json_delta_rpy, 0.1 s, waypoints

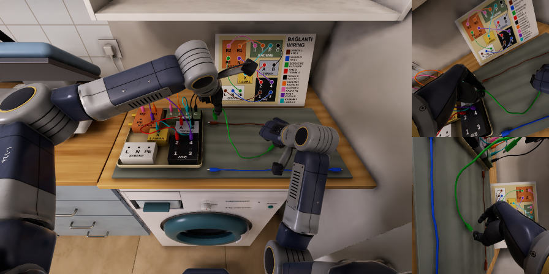R 533 -235 957, 36 -38 -85, 72 69 0, 12, tips 15 28 124, 15 67 126, 6 44 74, -10 40 66, -21 39 60. L 554 -40 1086, 0 -21 -98, -100 0 0, 0, tips 11 -40 125, 17 -48 125, 6 -44 65, -10 -42 58, -22 -41 53. Base. Head 0 48. Camera 113 0 1454, 67 0 -75, 0 -100 0

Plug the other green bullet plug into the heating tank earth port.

{"right": {"position": {"x": 0.8, "y": -0.8, "z": -5.2}, "rotation": {"roll": -2.5, "pitch": -2.4, "yaw": 0.1}, "grip": 0.15, "thumb": {"thumb_x": -0.1, "thumb_y": 0.1, "thumb_z": 0.0}, "index": {"index_x": -0.6, "index_y": 0.8, "index_z": 0.6}, "middle": {"middle_x": -0.1, "middle_y": 0.1, "middle_z": -1.0}, "ring": {"ring_x": 0.0, "ring_y": 0.0, "ring_z": -0.5}, "little": {"little_x": 0.9, "little_y": 0.1, "little_z": -1.4}}, "left": {"position": {"x": 0.5, "y": -0.3, "z": 0.5}, "rotation": {"roll": -0.3, "pitch": 0.2, "yaw": 0.0}, "grip": 0.01, "thumb": {"thumb_x": 4.1, "thumb_y": -9.4, "thumb_z": -2.9}, "index": {"index_x": 1.3, "index_y": 7.7, "index_z": -2.9}, "middle": {"middle_x": 0.0, "middle_y": 0.0, "middle_z": 0.1}, "ring": {"ring_x": -0.1, "ring_y": 0.1, "ring_z": -0.3}, "little": {"little_x": 0.5, "little_y": -0.1, "little_z": 0.2}}, "base": {"forward": -0.4, "left": 0.1, "turn_left": 0.0}, "head": {"pan": -0.3, "tilt": -0.2}}
